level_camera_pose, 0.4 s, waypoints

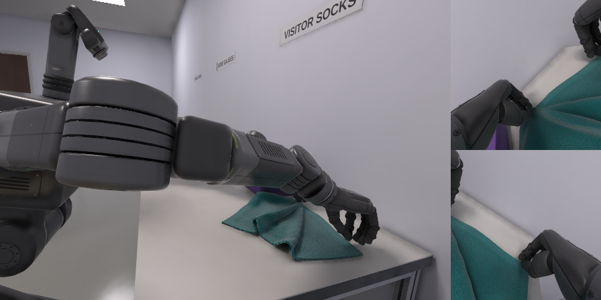R 284 257 444, 30 95 6, 93 -30 19, 0, tips 13 42 123, 22 50 126, 4 53 125, -12 51 122, -28 54 110. L 245 257 643, 30 95 0, -95 30 -3, 0, tips 14 -39 125, 20 -53 126, 4 -52 126, -13 -48 122, -27 -50 110. Base. Camera 1109, 1 18 98, 100 -4 0
R571564361530595506593470519000t500500500i500500500m500500500r500500500l500500500 L561564411530595500405530497000t500500500i500500500m500500500r500500500l500500500 B500500500

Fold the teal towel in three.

R571564361530595506593469519026t501484501i500518500m500513501r500516500l500514500 L561564411531595500405531497026t500512499i501486499m500485499r500481500l500481500
